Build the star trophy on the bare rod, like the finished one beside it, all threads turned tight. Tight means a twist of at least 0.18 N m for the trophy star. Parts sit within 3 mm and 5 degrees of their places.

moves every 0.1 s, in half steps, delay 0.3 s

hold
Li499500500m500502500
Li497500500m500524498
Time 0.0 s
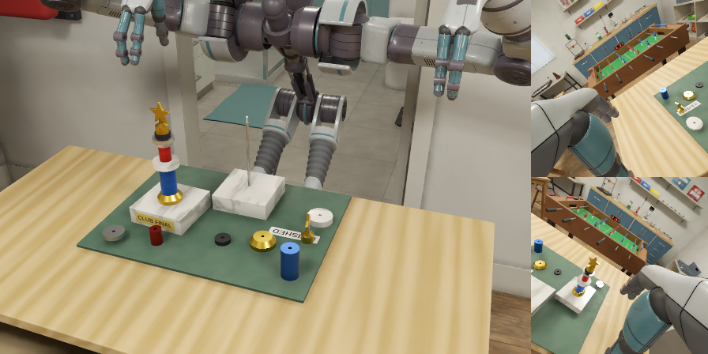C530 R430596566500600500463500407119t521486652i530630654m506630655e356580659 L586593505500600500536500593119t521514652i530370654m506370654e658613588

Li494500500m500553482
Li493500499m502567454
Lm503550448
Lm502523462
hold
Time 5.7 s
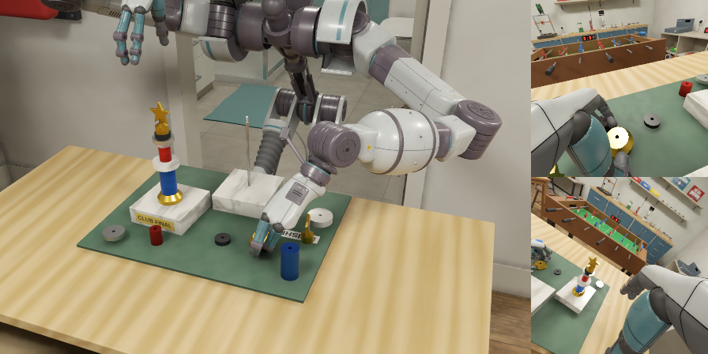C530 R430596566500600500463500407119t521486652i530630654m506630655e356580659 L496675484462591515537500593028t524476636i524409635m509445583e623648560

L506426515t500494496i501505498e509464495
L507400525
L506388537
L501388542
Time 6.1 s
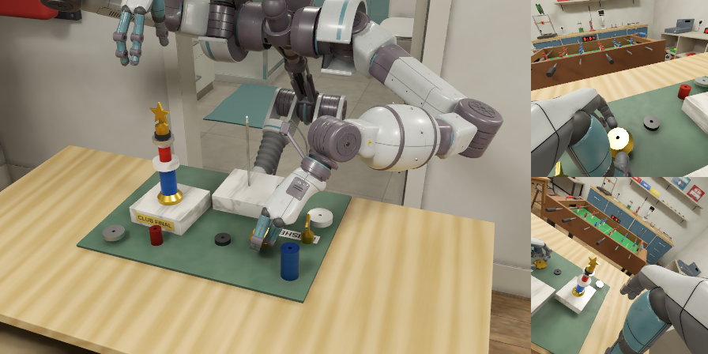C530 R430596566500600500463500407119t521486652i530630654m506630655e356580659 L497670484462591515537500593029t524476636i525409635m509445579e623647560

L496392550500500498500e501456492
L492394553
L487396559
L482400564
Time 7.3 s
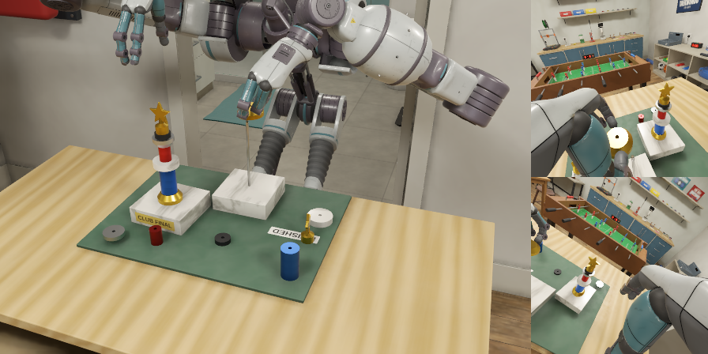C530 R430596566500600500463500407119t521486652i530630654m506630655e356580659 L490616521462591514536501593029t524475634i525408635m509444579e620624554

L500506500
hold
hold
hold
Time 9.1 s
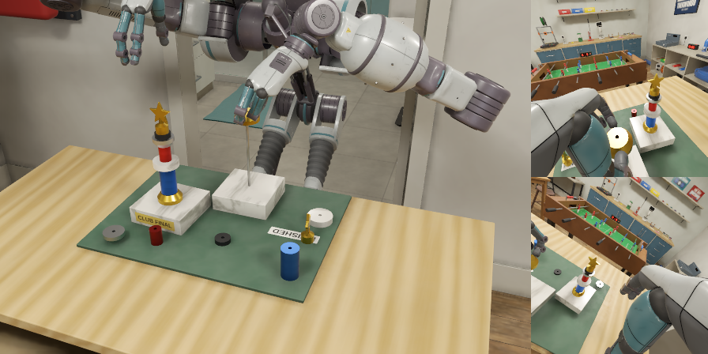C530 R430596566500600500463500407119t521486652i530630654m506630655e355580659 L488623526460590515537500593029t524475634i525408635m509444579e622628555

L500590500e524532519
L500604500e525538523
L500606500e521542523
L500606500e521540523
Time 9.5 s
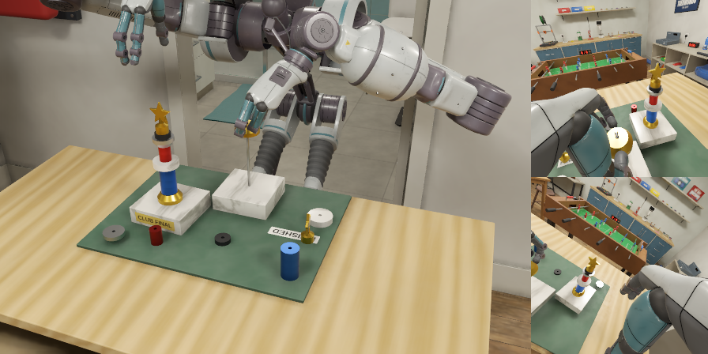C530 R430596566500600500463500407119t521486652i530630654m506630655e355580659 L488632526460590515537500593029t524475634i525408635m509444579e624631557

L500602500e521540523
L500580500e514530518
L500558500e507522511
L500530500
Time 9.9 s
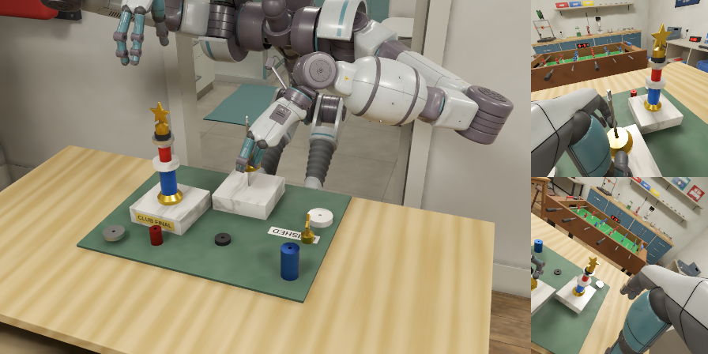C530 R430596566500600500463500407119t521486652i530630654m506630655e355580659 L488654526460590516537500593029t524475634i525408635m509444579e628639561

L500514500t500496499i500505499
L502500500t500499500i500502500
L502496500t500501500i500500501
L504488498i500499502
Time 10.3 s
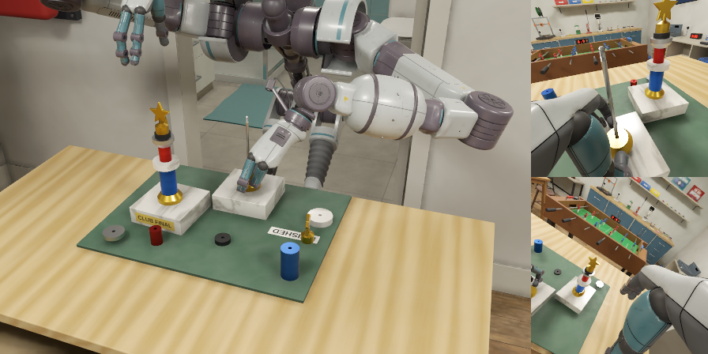C530 R430596566500600500463500407119t521486652i530630654m506630655e356580659 L488664526460590515537500593029t524475634i525408635m509444579e630644564

L504482498t500501500
Lt499504504i499496505m500501504
L500494500t498504506i499496507m500501508
Lt498503505i499497504m500502509
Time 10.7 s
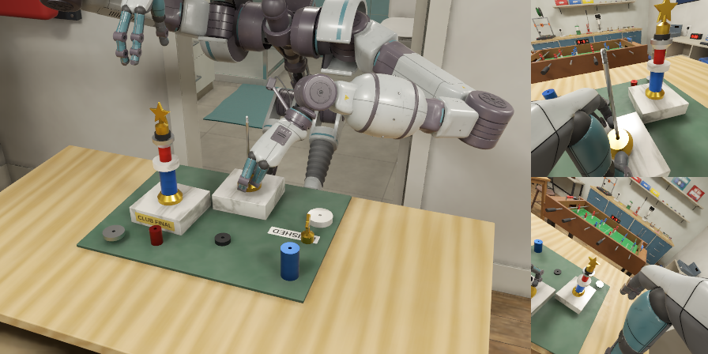C530 R430596566500600500463500407119t521486652i530630654m506630655e356580659 L489663526460590515537500593030t524476634i524407637m509444579e631644564

Lt498501503m500500508
Lm500500506
L509492495
L522482487t501501501
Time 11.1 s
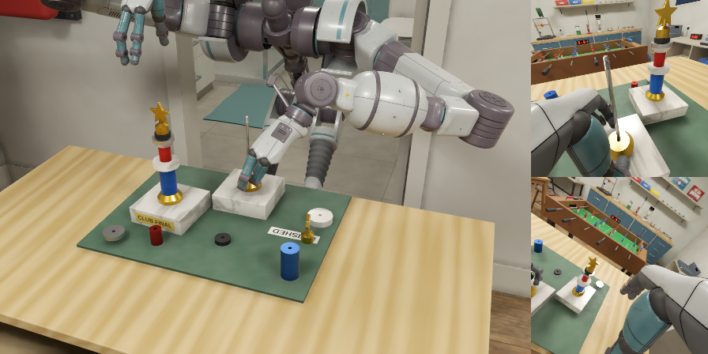C530 R430596566500600500463500407119t521486652i530630654m506630655e356580659 L489661526460590515537500593035t522480640i523403643m509446588e631643564

L539472464t503496493i501503494m500500501
L552468438t502498499i500502500
L553470412t501496499i500504500m500500498e515474508
L545480395500500498500t500499497i500502496m500500501
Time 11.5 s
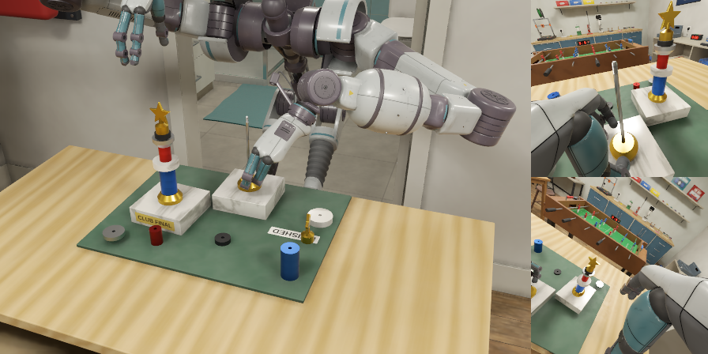C530 R430596566500600500463500407119t521486652i530630654m506630655e356580659 L491659524460590515537500593035t522480641i523403642m509446592e632642565

L534488385t500499499i500501498m500499500
L524498384t500498500i500502499m500500499
L522498382t500500498i500500498m500500501
L520500382498500498500t500500499i500501498m500501500e463500473
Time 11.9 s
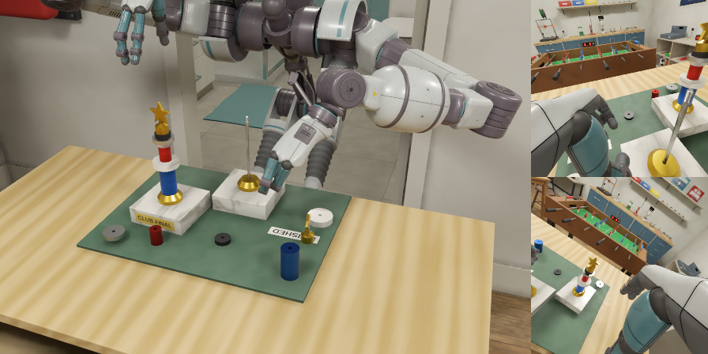C530 R430596566500600500463500407119t521486652i530630654m506630655e356580659 L501654506461591516537500593029t524476636i524408638m509446592e635638566

L522498382t500498499i500502498m500500498e459496471
L524498386t500501500i500499500m500499500e457496471
L522500400t500499499i500501499m500499500e461500475
L518500422t501501498i500498499m500500502
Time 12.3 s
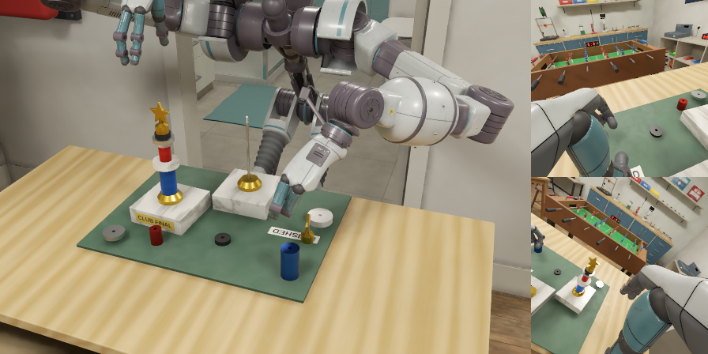C530 R430596566500600500463500407119t521486652i530630654m506630655e356580659 L506654482462591516537499593028t524476635i524408636m509446592e629639561

L510502451i500499499
hold
L498500496
hold
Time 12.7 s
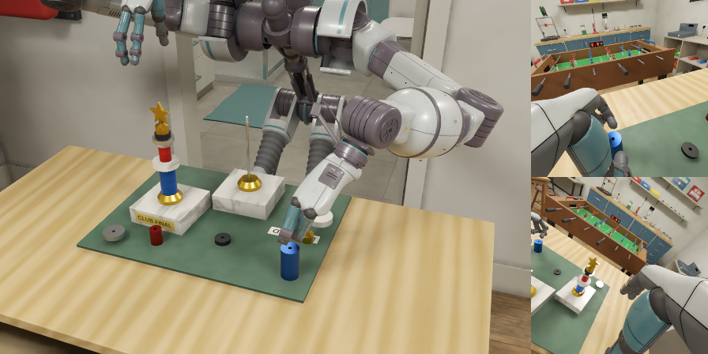C530 R430596566500600500463500407119t521486652i530630654m506630655e356580659 L510654463462591516537499593028t524475634i524408635m509446593e619638555

hold
L497512492
L496524485
L494540485
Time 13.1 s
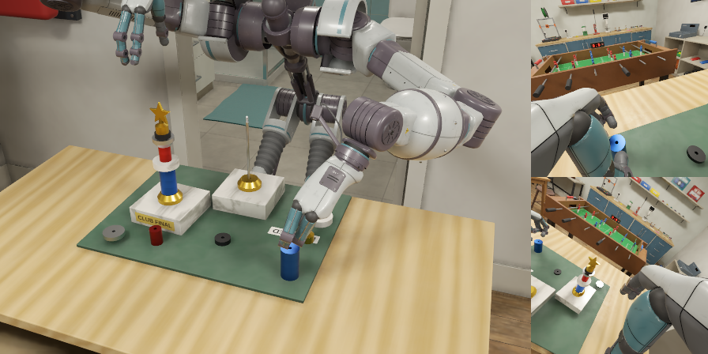C530 R430596566500600500463500407119t521486652i530630654m506630655e356580659 L510654462462591516537500593029t524476634i524408635m509446593e619638555

L495546489t500499500i500502500
L497542496t500496500i501505500
L500530498t500493500i501508500
L500514500t500490500i501510500
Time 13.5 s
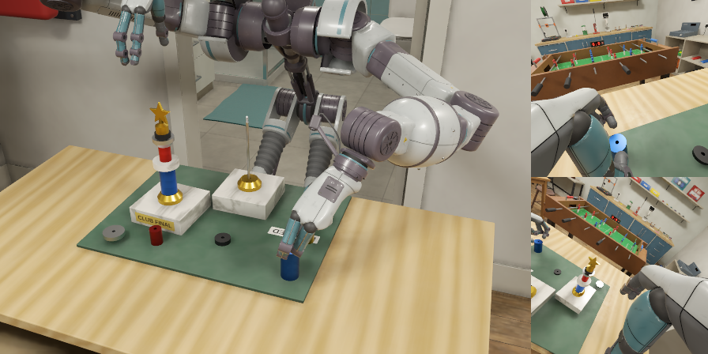C530 R430596566500600500463500407119t521486652i530630654m506630655e356580659 L509659460462591516537500593029t524476634i524408635m509446593e617640555

Lt500490500i501511500
Li501507500
Lt500504499i500501499
Lt501502498i501503497m500500497
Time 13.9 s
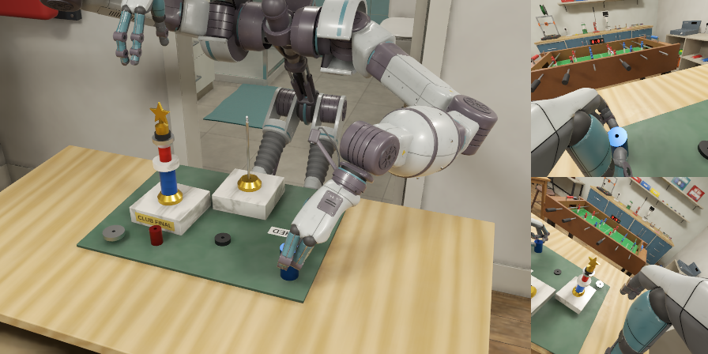C530 R430596566500600500463500407119t521486652i530630654m506630655e355580659 L509664459462591515537500593017t524468634i525416636m509446593e617643555

Lt501499497i501505496m500501496
Li501504498
Lt500494498i501505499m500500496
Lm500500496
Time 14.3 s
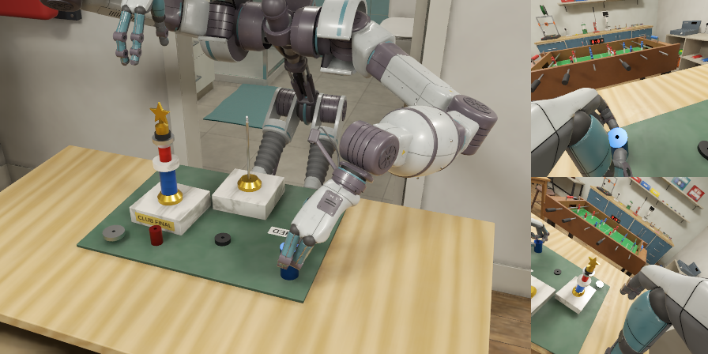C530 R430596566500600500463500407119t521486652i530630654m506630655e356580659 L509664459462591515537500593018t524471633i526418635m509446591e617643555

Lt500496499m500500496
Li501506498m500500496
hold
L500496502m500500496
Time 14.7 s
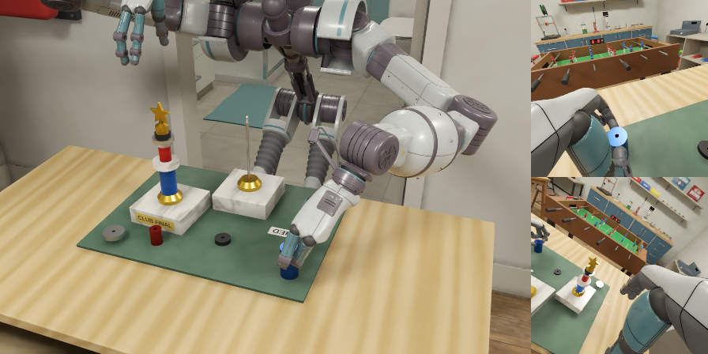C530 R430596566500600500463500407119t521486652i530630654m506630655e355580659 L509664459462591515537500593015t525468633i526417635m509446586e617643555

L497480510
L494460519m500499497e508480499
L487436541e512470499
L480420562
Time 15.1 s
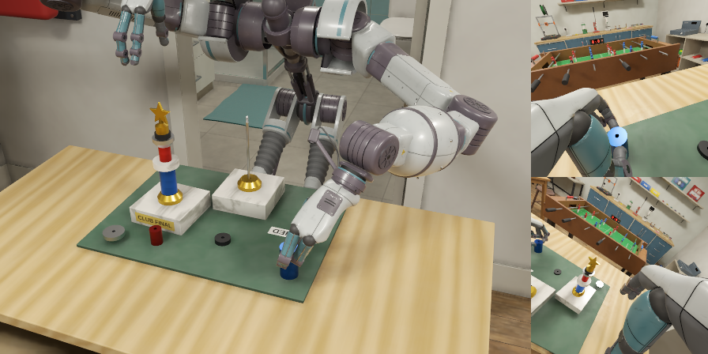C530 R430596566500600500463500407119t521486652i530630654m506630655e355580659 L509664459462591516537500593015t525468633i526417635m509446582e617643555

L479410576m500499499
L477412578
L477412578
L475412578e502464496
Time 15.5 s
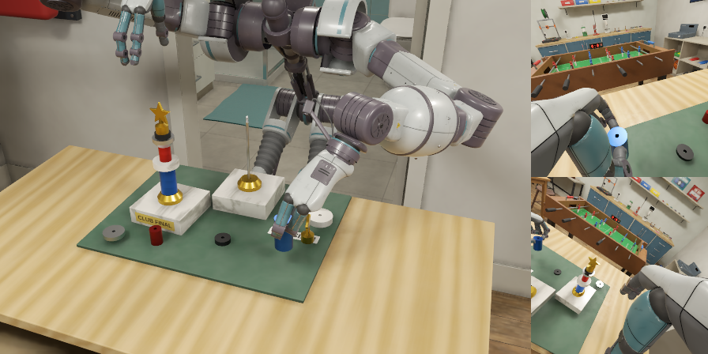C530 R430596566500600500463500407119t521486652i530630654m506630655e356580659 L506651469462591515537500593016t525468633i526417635m509445580e620638556

L476410580e502460496
L476410580
L476412580
L474414581
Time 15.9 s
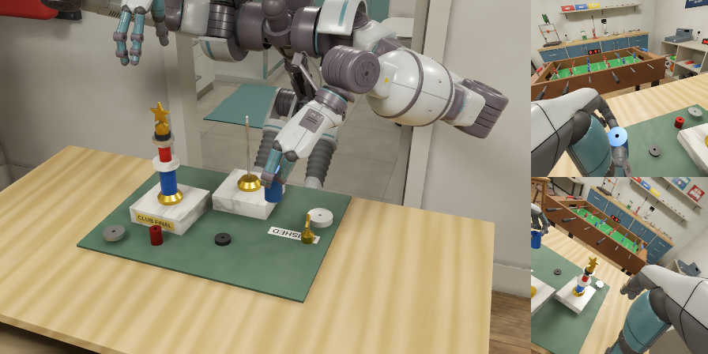C530 R430596566500600500463500407119t521486652i530630654m506630655e356580659 L501633484462591515537500593016t525468633i526417635m509444579e622632556

L472420585
L471428591e487462490
L468446597
L468464599
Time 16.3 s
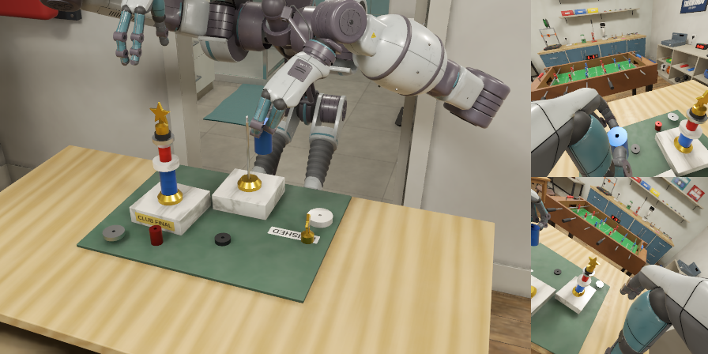C530 R430596566500600500463500407119t521486652i530630654m506630655e356580659 L496615501461591515536500593016t525468633i526417635m509444579e621625555

L472494583
L481512556
L491518527
L497512510
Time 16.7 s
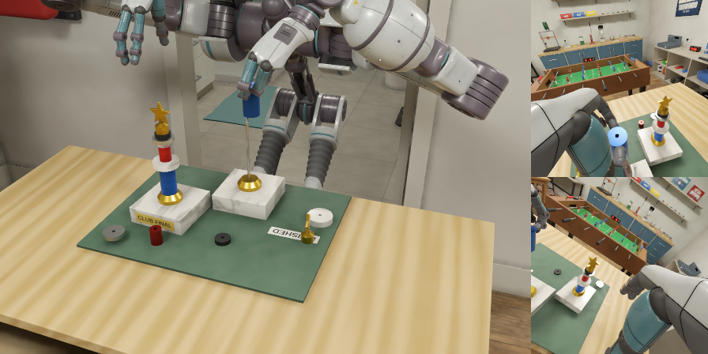C530 R430596566500600500463500407119t521486652i530630654m506630655e356580659 L490606520461591515537501593016t525468633i526417635m509444579e618619553

hold
hold
L500500498
hold
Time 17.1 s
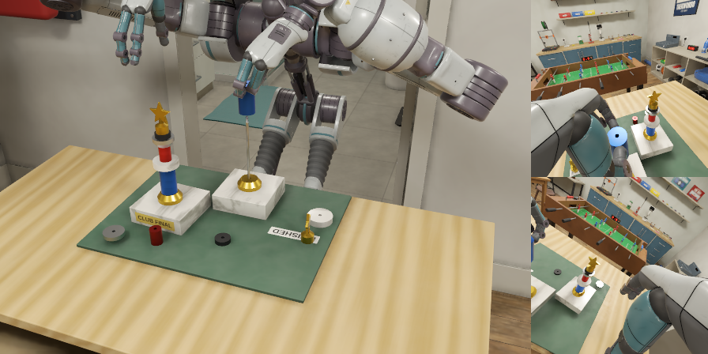C530 R430596566500600500463500407119t521486652i530630654m506630655e356580659 L488608526461591515537500593016t525468633i526417635m509444579e618620552

hold
L500502500
L498504500
L498508500
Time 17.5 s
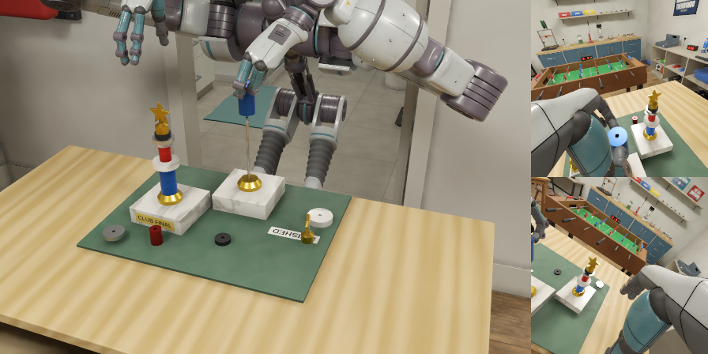C530 R430596566500600500463500407119t521486652i530630654m506630655e355580659 L488609526461591515537500593016t525468633i526417635m509444579e617620553

L498510500
L500512500
L500512500
L500512500
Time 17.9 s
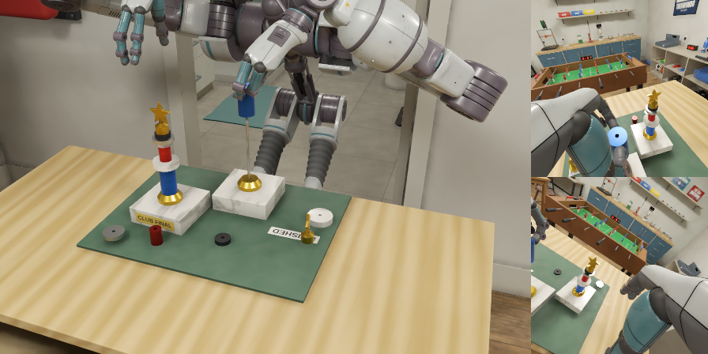C530 R430596566500600500463500407119t521486652i530630654m506630655e356580659 L488610526462591516537500593016t525468633i526417635m509444579e617620552

L500510500
L500506500
hold
hold
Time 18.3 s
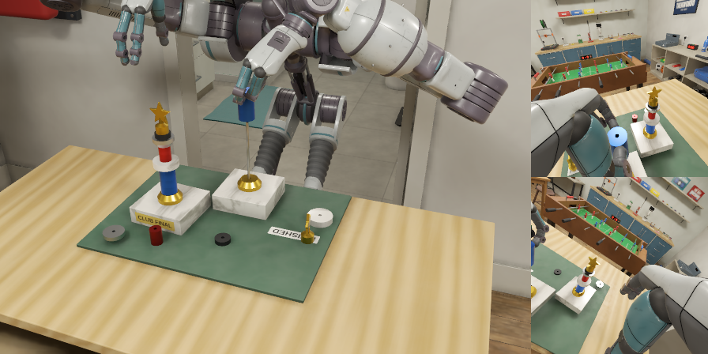C530 R430596566500600500463500407119t521486652i530630654m506630655e356580659 L488612526462591515537500593016t525468633i526417635m509444579e618622553

L500516500
L500536500e513514508
L500562500e521522513
L500580500e526530517
L500592500
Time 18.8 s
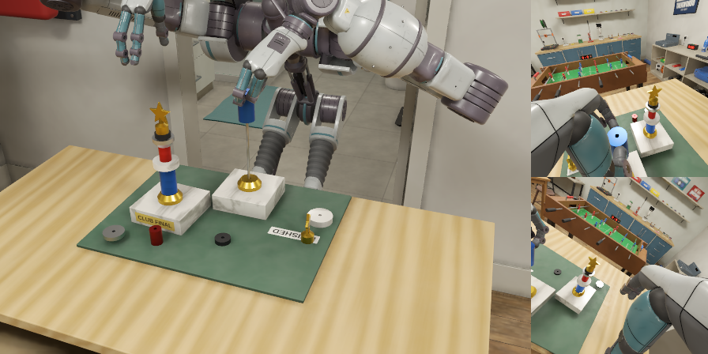C530 R430596566500600500463500407119t521486652i530630654m506630655e356580659 L488613526461591515537500593016t525468633i526417635m509444579e619622553

L502596500
L500596500
L500588500
L500570500
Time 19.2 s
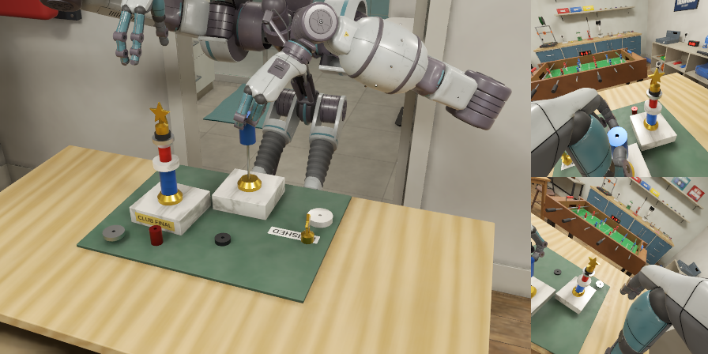C530 R430596566500600500463500407119t521486652i530630654m506630655e356580659 L488628525462591515537500593016t525468633i526417635m509444579e623628556

L500550500t500498499i501505498e511514509
L500528500t500499500i500502500
L500512500t500501500i500499500
hold
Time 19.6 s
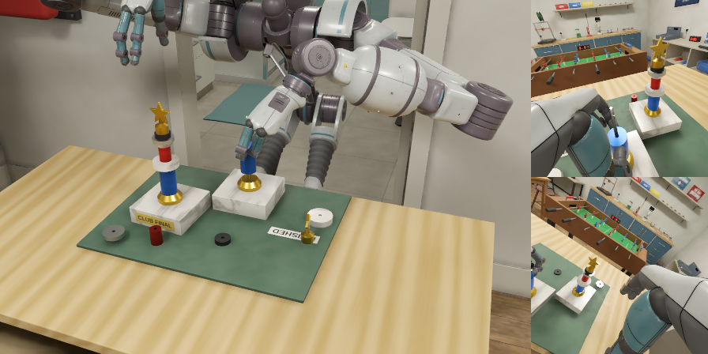C530 R430596566500600500463500407119t521486652i530630654m506630655e355580659 L488646525462591516537500593016t525468633i526417635m509444579e627636560

Lt500501500
Lt500501500i500499500
Lt500504501i500497500
Lt500507500i499492500m500501504
Li499494500m500500507
Lt500502499m500500507
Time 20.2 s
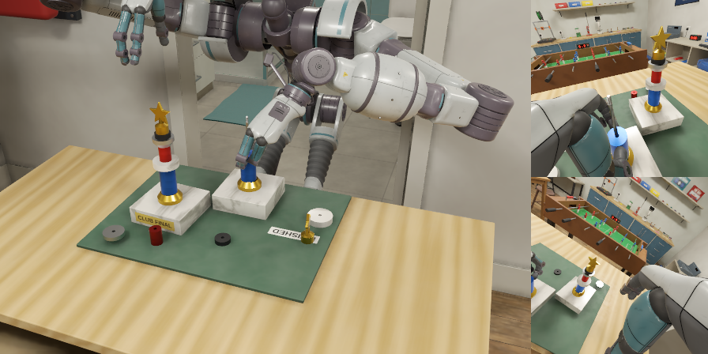C530 R430596566500600500463500407119t521486652i530630654m506630655e356580659 L488649525462591515537500593019t525469633i526415635m509444579e628637560

L506500499t499499500m500500508
L521500492m500500506
L542504485500494500500t499503502i499497501m500501506
L563512477500484500500t496506508i498494507
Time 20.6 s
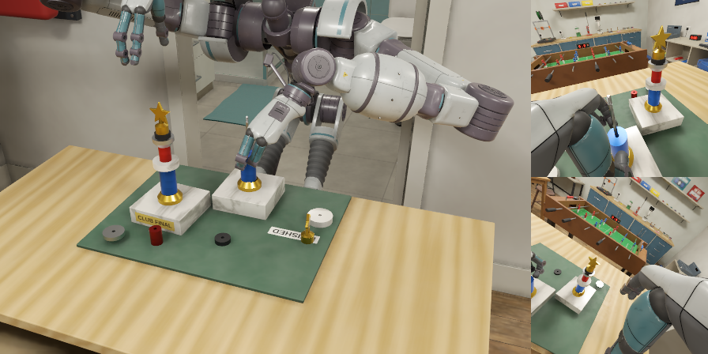C530 R430596566500600500463500407119t521486652i530630654m506630655e356580659 L488649525462591515537500593028t525475633i525409636m509445585e628637560

L576520475500472500500t497508512i498495510
L584524474500466500500t496506510i498497508
L586528472500464500500i499497505e558484551
L586528470500462498500t499500501e551482546
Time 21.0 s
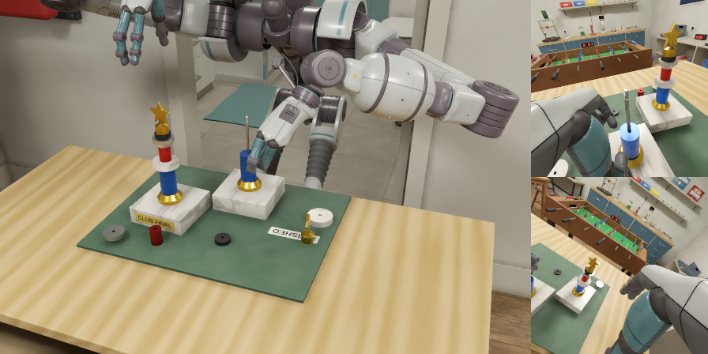C530 R430596566500600500463500407119t521486652i530630654m506630655e356580659 L497651522461591513530500595033t522479638i524404640m509446593e637636567

L585530466500462498500e547482544
L581534461500464498500t502501500e540490539
L571534460498470498500
L549530464500478498500
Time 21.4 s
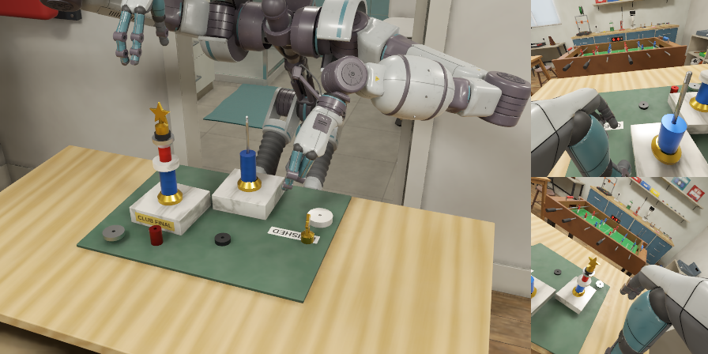C530 R430596566500600500463500407119t521486652i530630654m506630655e355580659 L512656517459591504508500600039t520483646i522401647m509446593e645633575

L528522471500488498500
L510510483
hold
L500500502
